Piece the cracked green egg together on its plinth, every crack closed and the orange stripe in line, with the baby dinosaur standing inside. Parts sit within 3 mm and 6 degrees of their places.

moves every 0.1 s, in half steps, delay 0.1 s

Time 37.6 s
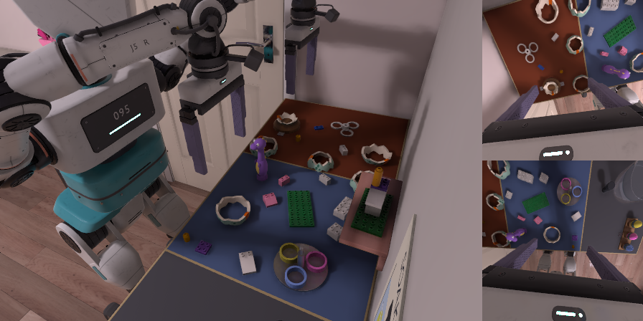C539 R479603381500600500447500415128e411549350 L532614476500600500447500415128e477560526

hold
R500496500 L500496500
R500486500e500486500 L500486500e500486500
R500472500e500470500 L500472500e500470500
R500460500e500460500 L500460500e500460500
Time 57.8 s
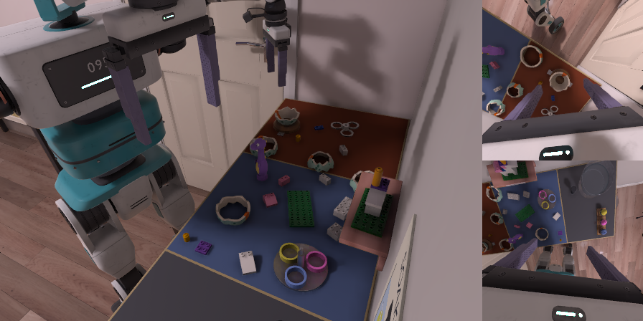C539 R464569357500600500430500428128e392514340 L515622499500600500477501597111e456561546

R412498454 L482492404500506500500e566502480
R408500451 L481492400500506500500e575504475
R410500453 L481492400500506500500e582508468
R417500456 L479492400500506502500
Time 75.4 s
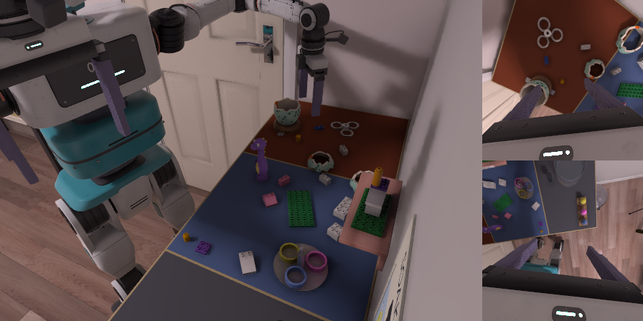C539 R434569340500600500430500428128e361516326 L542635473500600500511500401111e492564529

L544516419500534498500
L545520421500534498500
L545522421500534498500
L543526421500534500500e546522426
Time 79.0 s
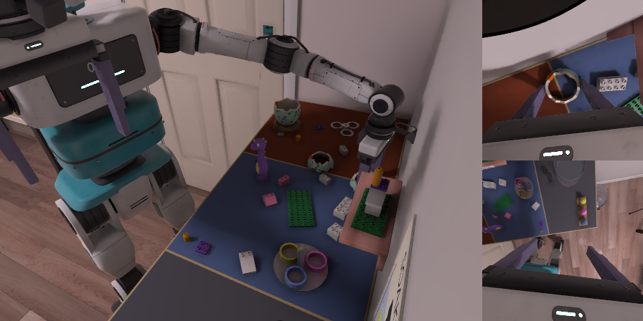C539 R434569340500600500430500428128e361516326 L573667418500600499438499422089e516586465

L487452524500488500500
L476442542500466500500
L468442557500448500500
L463450564500440502500
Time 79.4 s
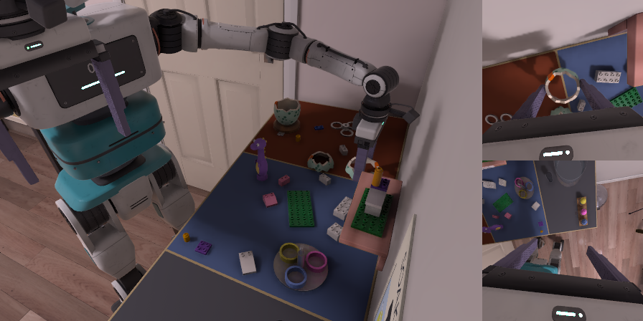C539 R434569341500600500430500428128e361516326 L568655426501600499457500410089e517581481

L463458566500436502500
L463464564500436502500
L465470564500436502500
L465472564500436502500
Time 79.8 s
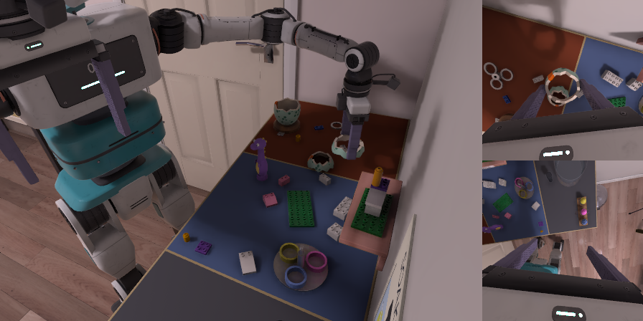C539 R434569340500600500430500428128e361516326 L560647441501600500505500400089e512577499

L464474560500438502500
L464476560500438502500
L466478560500436502500
L467480562500436502500
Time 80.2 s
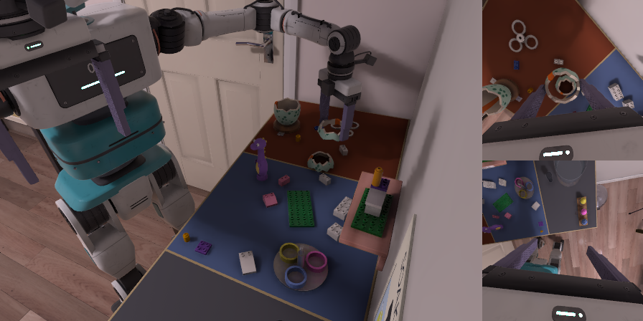C539 R434569340500600500430500428128e361516326 L552641454501600500552500414089e505572513

L467482562500438502500
L466482560500438500500
L464482560500436500500
L465486564500436502500
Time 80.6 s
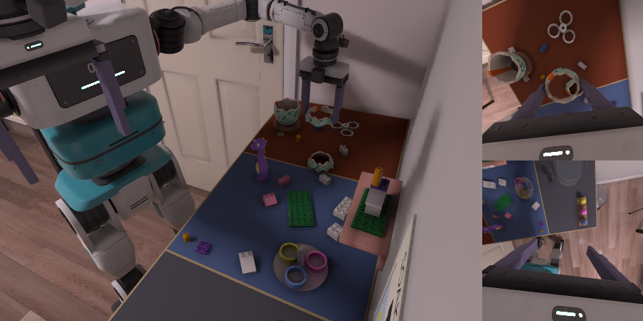C539 R434569340500600500430500428128e361516326 L544637468501600500586499449089e496566526

L465490564500438502500
L463494566500438500500e442480547
L462496568500438500500
L460500571500438500500
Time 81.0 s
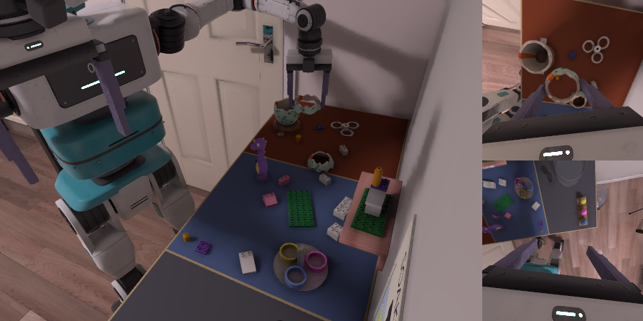C539 R434569340500600500430500428128e361516326 L537635481501600500599499489089e486562533

L458504573500440502500
L460508571500442502500
L466510560500452500500
L476508544500466500500
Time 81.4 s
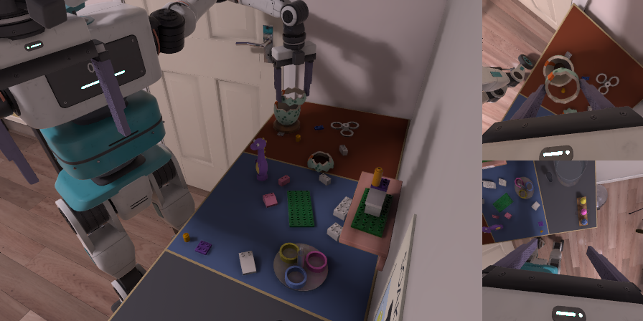C539 R433569341500600500430500428128e361516326 L527637497501600500593499538089e468555542

L484506529500480502500e473496510
Le492502503
hold
hold
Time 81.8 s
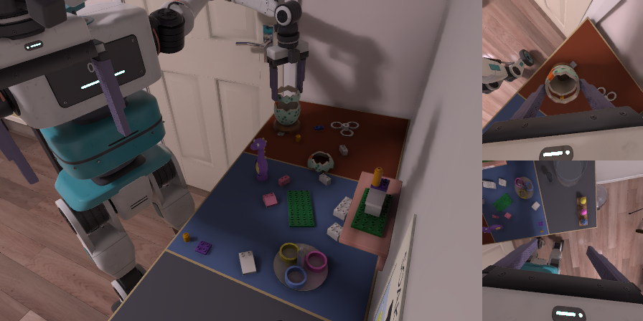C539 R434569341500600500430500428128e361516326 L525638501500600500589500546089e465554543

hold
hold
L500516500
L500532500
L500532500
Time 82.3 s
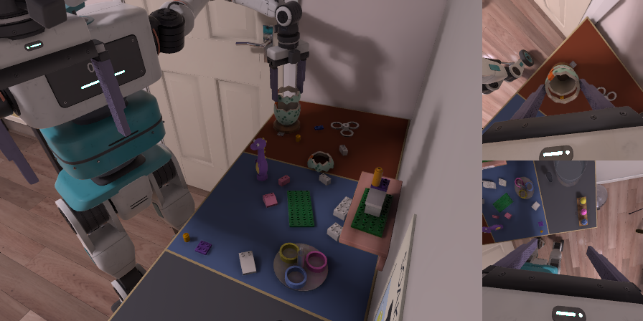C539 R433569340500600500430500428128e361516326 L525640501500600500589500545089e466554543

L500524500
L500516500
L500508500
L500504500
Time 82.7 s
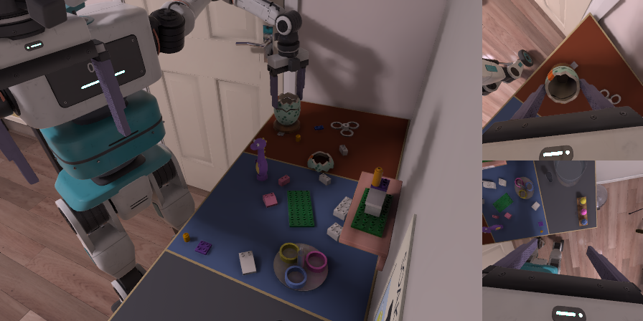C539 R434569340500600500430500428128e361516326 L525645501500600500589500545089e467555543

hold
hold
hold
L500500500500500498518
hold
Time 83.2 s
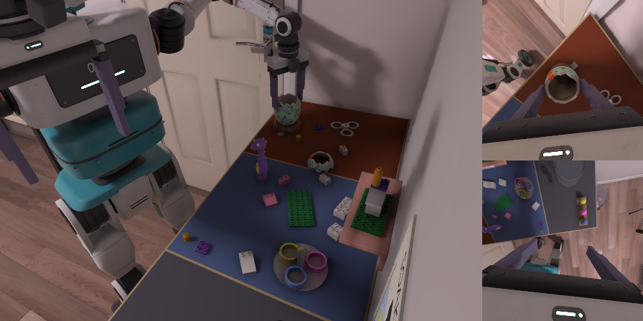C539 R434569340500600500430500428128e361516326 L525645501500600500589500545089e467555543

hold
hold
hold
hold
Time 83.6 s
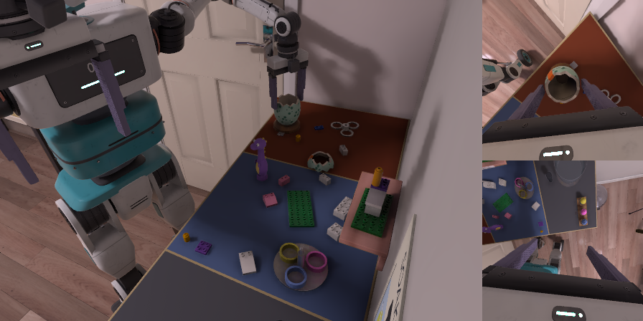C539 R434569340500600500430500428128e361516326 L525645501501600500589499545107e466555543

L502488498
L504472489
L512460470500512502500
L520454444500532502500e542522486
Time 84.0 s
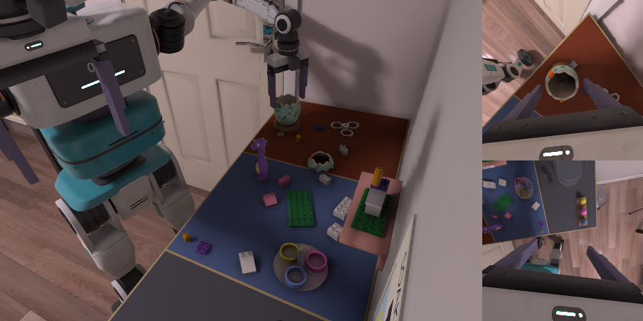C539 R433569341500600500430500428128e361516326 L526641499501600500590499544107e468555542

L527464425500548500500
L532484416500558500500
L530504415500562500500
L528518419500562500500
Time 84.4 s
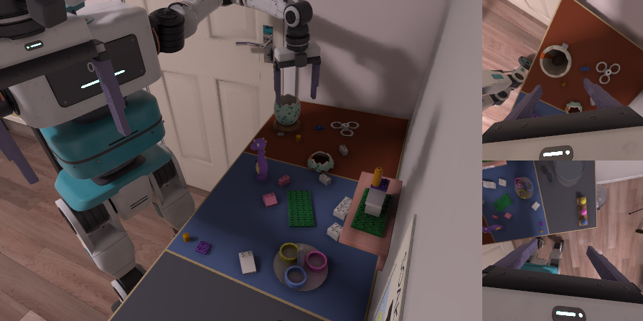C539 R433569340500600500430500428128e361516326 L532635482500600500600500507107e483560536

L525528425500562500500
L526534427500562500500
L526540427500560498500
L524544428500560498500
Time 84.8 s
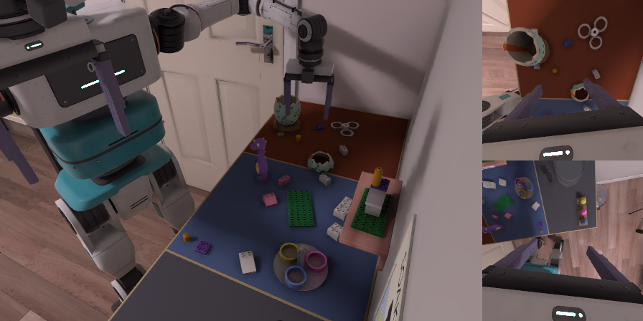C539 R434569341500600500430500428128e361516326 L538642466500600501592500460107e497567525

L524544428500560498500
L526542429498556500500
L521536438500546500500
L516526455500530498500
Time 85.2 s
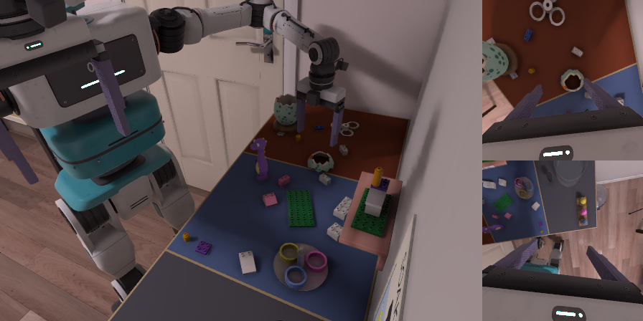C539 R433569340500600500430500428128e361516326 L543650452500600500569500427107e504572515

L508514474500516498500
L505506491
hold
L500500500498500500500
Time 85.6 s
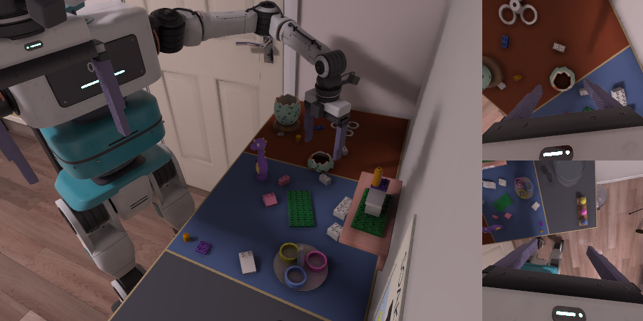C539 R434569340500600500430500428128e361516326 L546654445500600501557500418107e508575509

L498498500
L498498500500500500500
L500500500
hold
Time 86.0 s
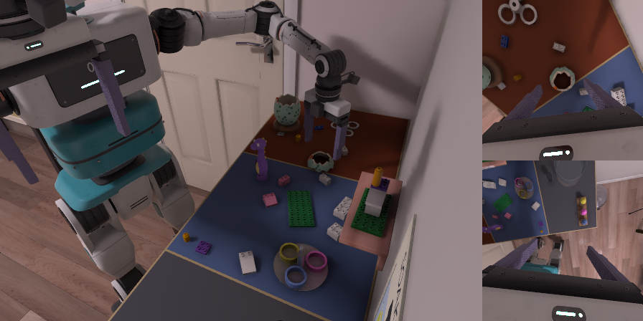C539 R433569340500600500430500428128e361516326 L546654445500600500556500417107e508575509

hold
L500526502500500500491
L500550502
L500552500
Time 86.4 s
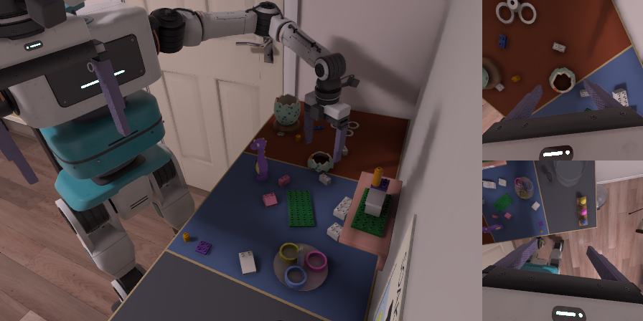C539 R433569340500600500430500428128e361516326 L546658445500600500557500418107e508576509

L500542500
L500530500
L500520500
hold
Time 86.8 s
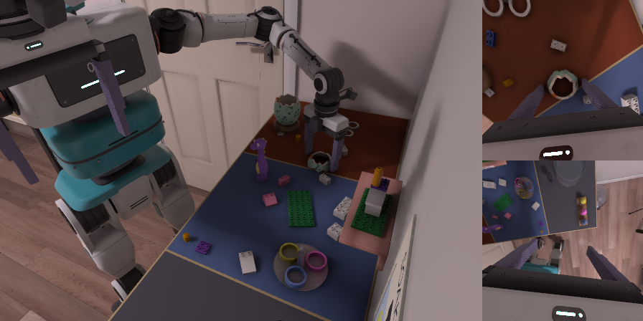C539 R434569340500600500430500428128e361516326 L546667445500600500557500418098e508579507

L500502500
hold
hold
L500500500500500500478
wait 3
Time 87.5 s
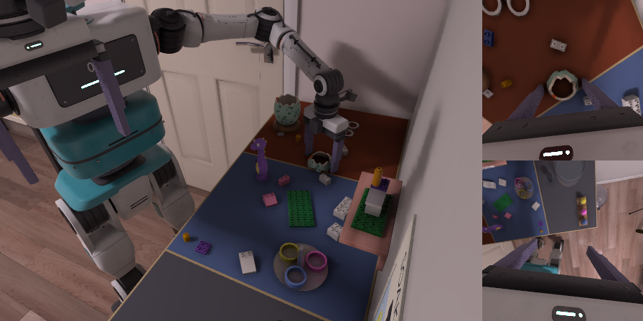C539 R434569340500600500430500428128e361516326 L546667445500600500557500418083e508579507

hold
hold
L498488502
L497470507
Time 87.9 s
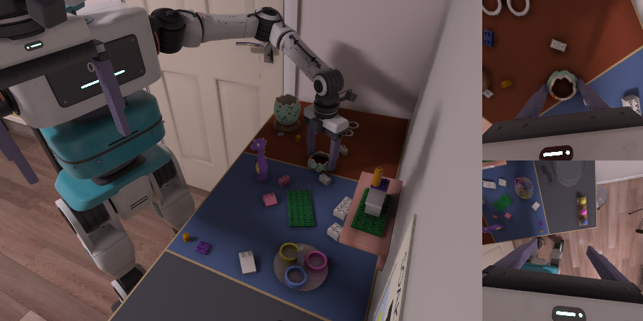C539 R434569340500600500430500428128e361516326 L546666445500600500556500417078e508579507

L495448519
L489428536500502500500
L481422551500504502500
L479422560500504502500
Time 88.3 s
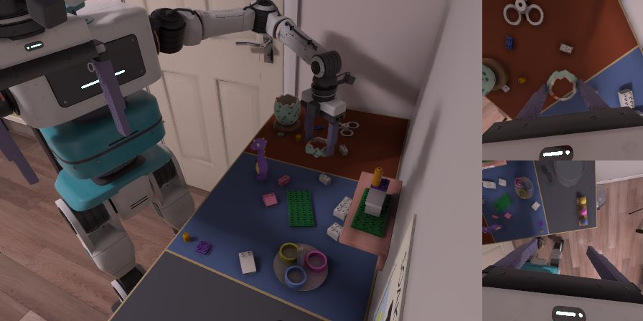C539 R434569340500600500430500428128e361516326 L543652453500600500555500417078e504572516

L476428566500506502500
L474432573500506502500
L473440577500506500500e444470559
L470450583500506500500
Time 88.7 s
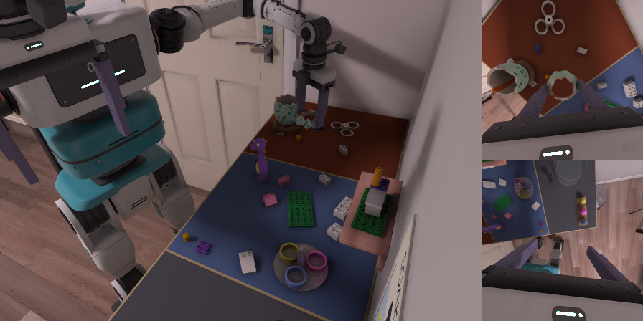C539 R434569340500600500430500428128e361516326 L537637469501600500551499414078e492564529

L469464590500506502500
L467478594500506502500
L467492592500506502500
L469504588502504502500e426486535
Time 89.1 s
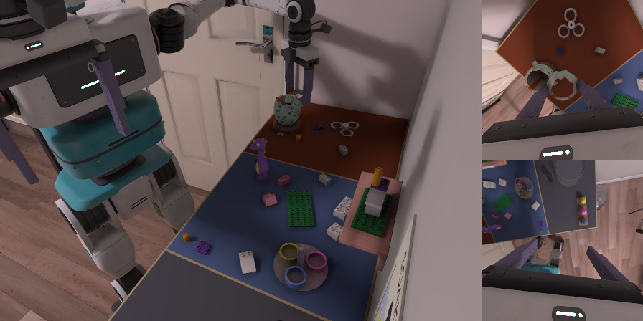C539 R433569341500600500430500428128e361516326 L529631489500600499547499412078e474557540

L474508573502504500500e439492525
L481508551
L490506530
L496502511500500502500
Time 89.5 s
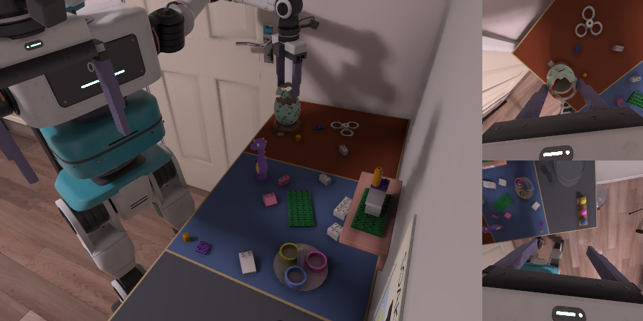C539 R433569341500600500430500428128e361516326 L525633501500600500545500411078e464556544

L500500502
hold
L500500500
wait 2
L502516500
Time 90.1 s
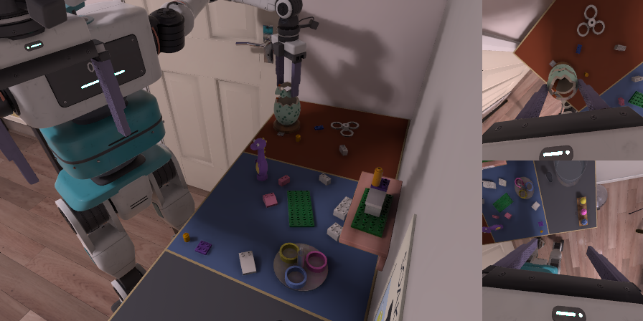C539 R434569340500600500430500428128e361516326 L525633501500600500546500411078e464556544

L502532500
L500532500500502498500
L500524500
L500514500502500500500
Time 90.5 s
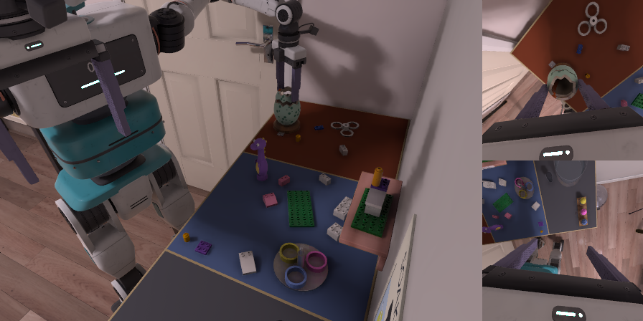C539 R434569340500600500430500428128e361516326 L525639501500600500545500411078e465556544

L500508500
hold
hold
hold
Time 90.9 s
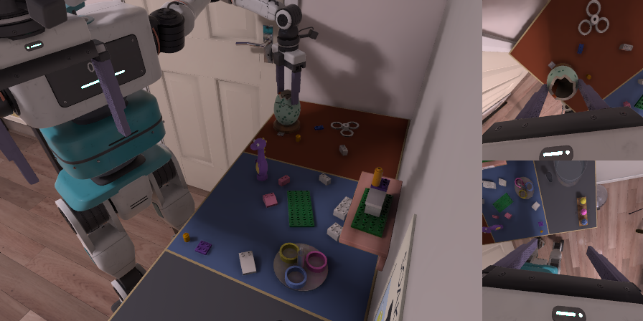C539 R434569340500600500430500428128e361516326 L525640501500600501545500411078e465556543

L500500500498500500520
hold
L500500500500500500500
hold
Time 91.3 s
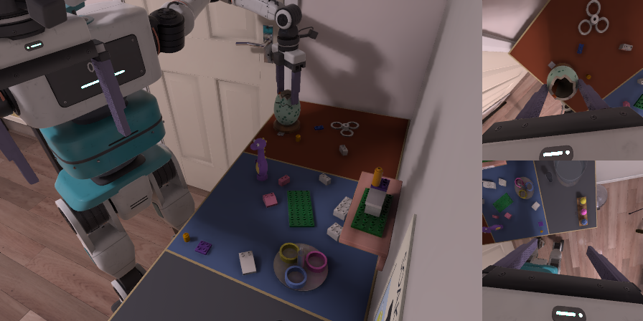C539 R434569340500600500430500428128e361516326 L525640501500600500545500411085e465556543

hold
hold
L499488496
L497468490
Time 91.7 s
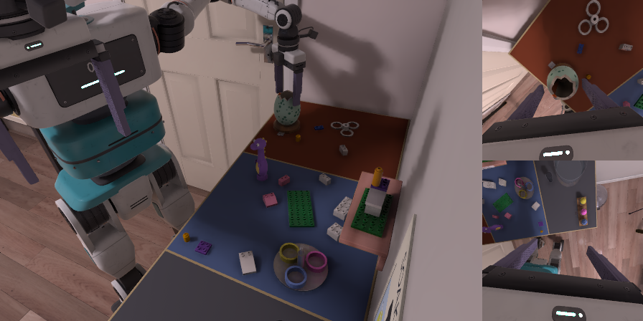C539 R434569341500600500430500428128e361516326 L525639501500600500545500411098e465556543

L490454471
L482448444502502500500
L474452419e535514489
L468464408500502500500
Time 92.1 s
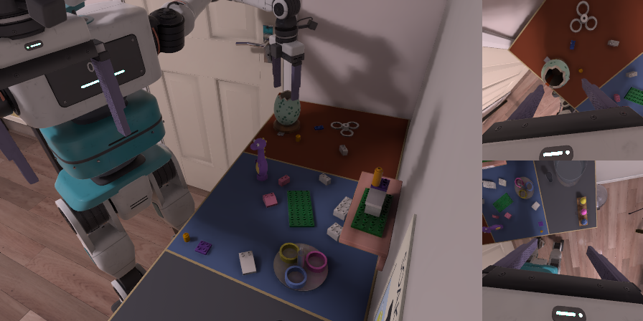C539 R433569341500600500430500428128e361516326 L522630492501600501544501410098e466555543

L465474404
L465482402498502502500
L463488400498504502500
L463492398
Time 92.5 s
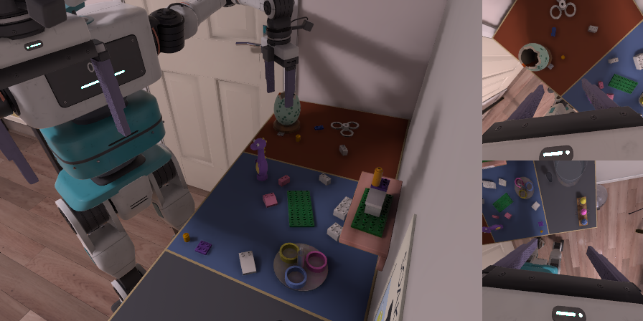C539 R434569340500600500430500428128e361516326 L514624467500600501542500409098e483560535

L461496401498502500500
L459500401498502500500
L458504405
L458508411498502500500
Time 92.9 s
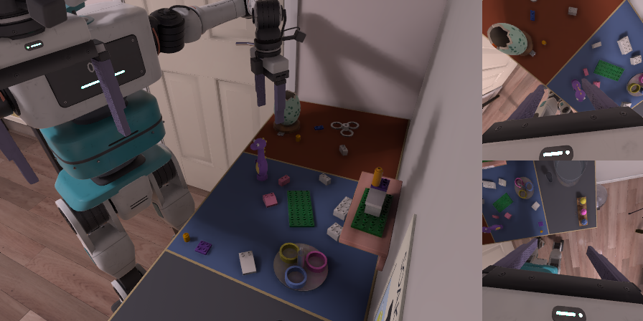C539 R434569340500600500430500428128e361516326 L505624445501600501541500409098e502568519

L465508426
L474506447500502502500e534514444
L485504470
L494502489
